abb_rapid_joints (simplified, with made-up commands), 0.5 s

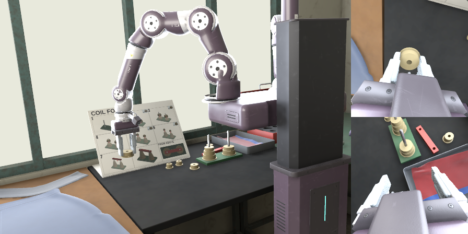R joints 26 52 3 129 -106 -42 -4, 338 -164 149, 6 68 -73, 99 -11 -2, 93. L joints 51 18 57 80 1 25 -47, 290 472 130, 1 1 -100, 8 -100 -1, 40. Torso joints 781. Base. Camera -832 747 460, 90 -39 -18, -41 -91 -7
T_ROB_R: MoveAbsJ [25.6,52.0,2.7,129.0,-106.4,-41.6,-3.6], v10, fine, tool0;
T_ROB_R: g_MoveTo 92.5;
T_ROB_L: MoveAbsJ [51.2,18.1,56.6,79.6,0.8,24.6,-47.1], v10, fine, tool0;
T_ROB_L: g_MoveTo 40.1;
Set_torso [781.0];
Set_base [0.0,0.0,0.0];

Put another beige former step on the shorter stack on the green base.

T_ROB_R: MoveAbsJ [25.6,52.0,2.7,129.0,-106.4,-41.6,-3.7], v10, fine, tool0;
T_ROB_L: MoveAbsJ [41.2,7.2,60.2,91.5,1.0,20.4,-37.3], v200, fine, tool0;
T_ROB_L: g_MoveTo 30.2;
